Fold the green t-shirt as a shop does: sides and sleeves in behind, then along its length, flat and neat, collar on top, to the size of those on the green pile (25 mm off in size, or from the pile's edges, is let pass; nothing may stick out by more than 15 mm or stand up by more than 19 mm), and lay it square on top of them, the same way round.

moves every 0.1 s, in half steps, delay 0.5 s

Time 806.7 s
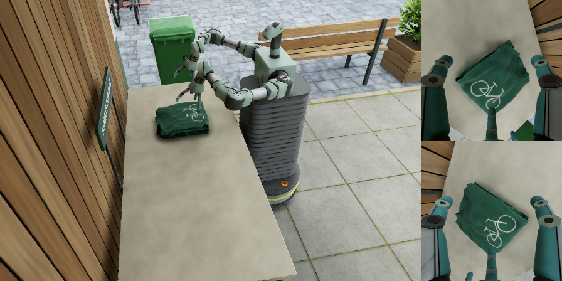C541 R448766712460591493590541515142t500418647i571541647m429541647e492721783 L460766643460591493410459485142t500582646i571459646m429459646e524728592

L499504524508502501500i499501501m502501501
L496508538512502501500t500495502i494504503m507504503
L495512546512504501500t500497500i497502500m503502500
R502498500 L492518551514504502500t500493502i492505503m508505503
L494522554516504502500t500499499i501499498m499500498
L494528556518504500500t500497501i497502501m503502501
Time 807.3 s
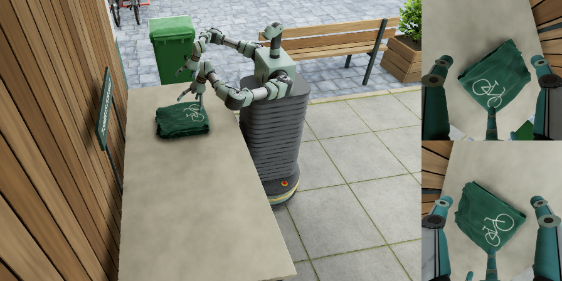C541 R450766712460591493590541515142t500418647i571541647m429541647e492721784 L462766644460591493410460485142t500582646i571459646m429459646e524728592

L494530554520504500500t500490502i486508502m514508502
L494536550520504500500t500499500i501500500m500500499
L495538544522504502500t500493500i491505501m509505501
L496542536522504502500t500503498i506497497m494496497
L497544528522504502500t500497500i497501500m504502500
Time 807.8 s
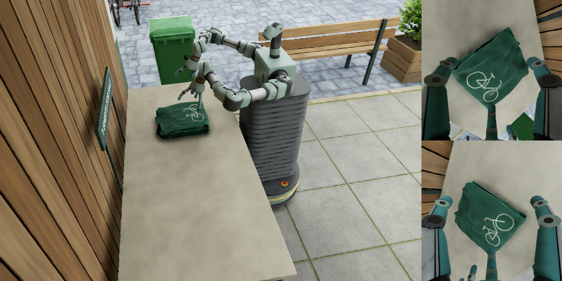C541 R450766712460591493590541515142t500418647i571541647m429541647e492721784 L460769652460592501410461483133t500576648i564463649m436463649e521732594

L500544516520504500500t500487500i485508500m516509500
L501546508516504500500t500499499i502498499m497498499
L504546504514504500500t500496499i498501499m502501499
L504548502512502499500t500506498i508496497m491495497
L506548501512502499500t500503499m496498498
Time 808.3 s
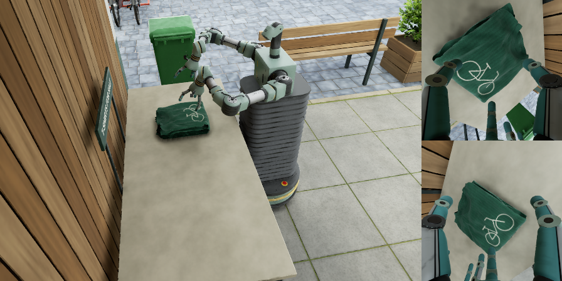C541 R450766712460591493590541515142t500418647i571541647m429541647e492721784 L459777662460590515409463480118t500569648i558467649m443467649e519741597

L506546501510502499500t500502499i503499498m496498499
L506542501508502497500
L506536501506502499500
L504530498
L504526498
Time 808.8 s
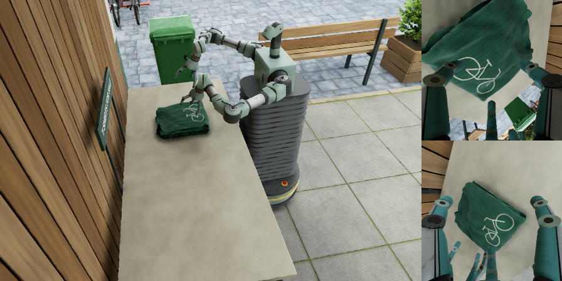C541 R450766712460591493590541515142t500418647i571541647m429541647e492721784 L458786665460588526409465478111t500565647i555468648m446468648e521753595

L502524500502500500500
L502526500
L502526500
L502528500
L502526500
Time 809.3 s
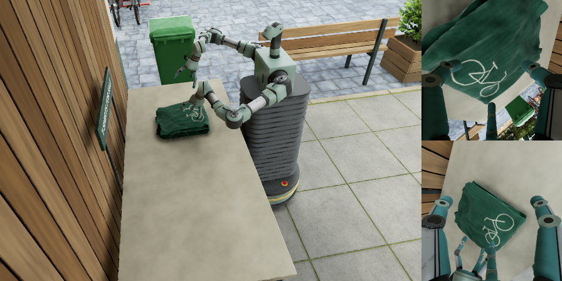C541 R450766712460591493590541515142t500418647i571541647m429541647e492721784 L459795665462587531408468478118t500567646i558467646m442466647e524761593

L502522498
L504514498
L504506496
L505500494
L503498492
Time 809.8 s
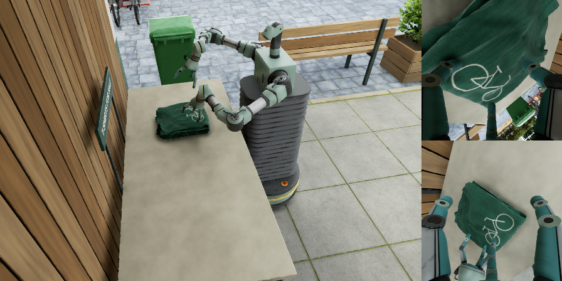C541 R450766712460591493590541515142t500418647i571541647m429541647e492721784 L459800665462587532408468478118t500567646i558467646m442466647e525765593

L503496492
L503496490
L505496491
L505498491
L505498491
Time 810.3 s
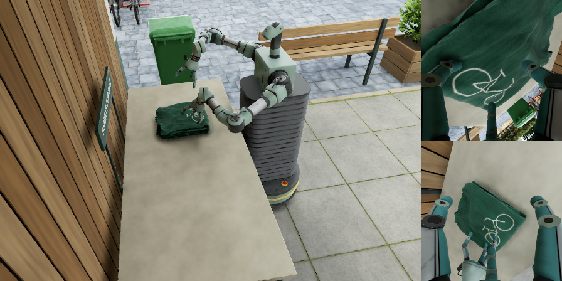C541 R450766712460591493590541515142t500418647i571541647m429541647e492721784 L459803665462587532408468478118t500567646i558467646m442466647e526767593

L505498491
L503498490
L503498490
L503498490i500499500
hold
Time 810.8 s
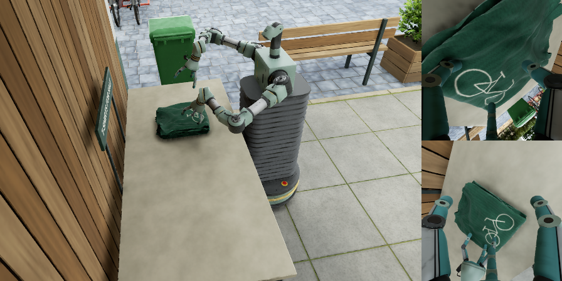C541 R450766712460591493590541515142t500418647i571541647m429541647e492721784 L459803663462587532408468477118t500567646i558467646m442466647e527767592

Li501499501
L504496498
hold
hold
hold
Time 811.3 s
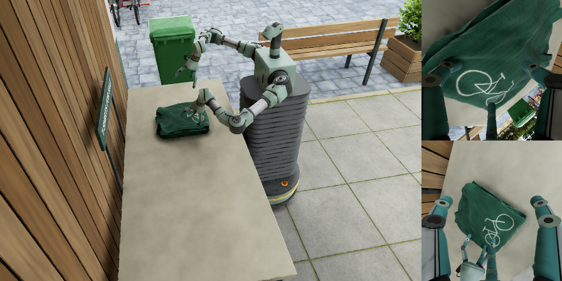C541 R450766712460591493590541515142t500418647i571541647m429541647e492721784 L460804661462587532408468477117t500567646i558467646m442466647e528767590

hold
L502486500t500501500i500500499
L502476502t500502500i501500499m499499500
L500462502
L500454504t500502500i502499500m498499500
L502448504
L502444502t500503500i503499500m497499500
L502440500496500500500i502499500m498499500
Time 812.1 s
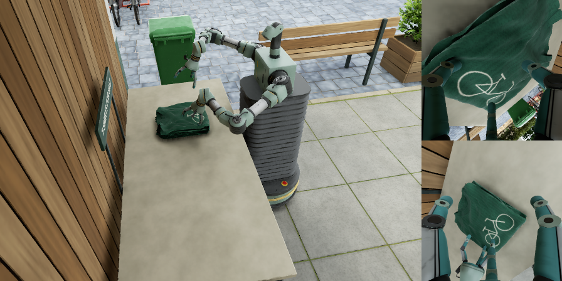C541 R450766712460591493590541515142t500418647i571541647m429541647e492721784 L460803661462587532408468477118t500567646i558466647m442466647e528767590

L502438498490498501500t500503500i503499500m497498500
L503438494484496500500t500503500i502498500
L503436490480496500500i502498500m498498500
L504436482476494499500t500503500i503498500m497498500
L505436476474494501500
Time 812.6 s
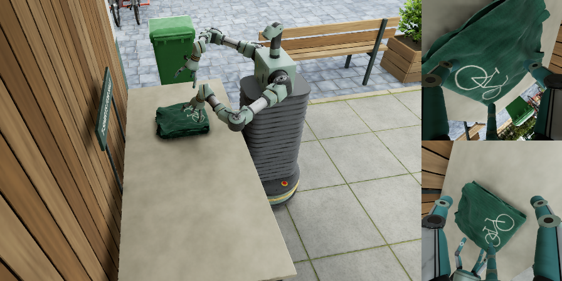C541 R450766712460591493590541515142t500418647i571541647m429541647e492721784 L460795661462587532408468477123t500570646i560465647m440465647e526761590

L508438469474494501500t500503500i503499500m497499500
L508442463474494501500t500503500i502499500m498499500
L509446459476496501500t500503500i503499500m497499500
L509450457476496499500t500502500i502499500m498499500
L509454457478496500500t500503500i502499500m498499500
